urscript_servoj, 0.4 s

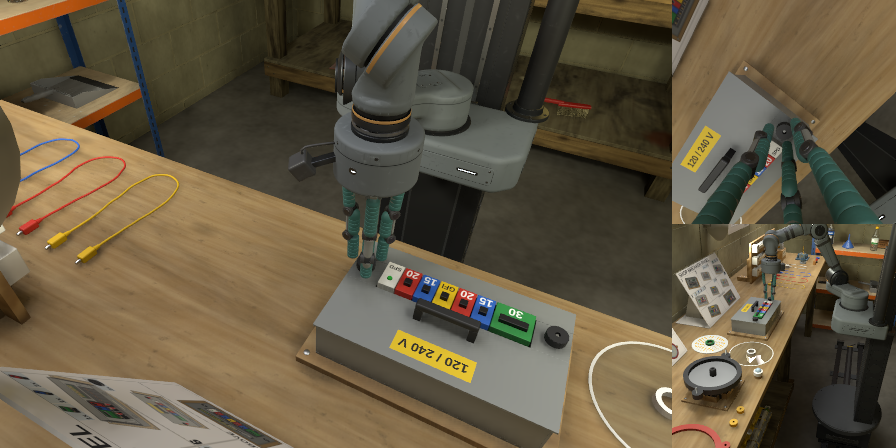R joints 45 -69 21 90 -23 81 -169, 505 46 945, 0 1 -100, -16 -99 -1, 31. Torso joints 661. Camera 933 198 1401, -68 -32 -66, -45 89 3
servoj([0.7774, -1.2127, 0.3712, 1.5745, -0.3979, 1.4084, -2.9494])
rq_move(194)
set_torso([0.661])

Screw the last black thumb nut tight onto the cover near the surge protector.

servoj([0.7765, -1.2103, 0.3714, 1.5740, -0.3963, 1.4089, -2.9860])
rq_move(228)
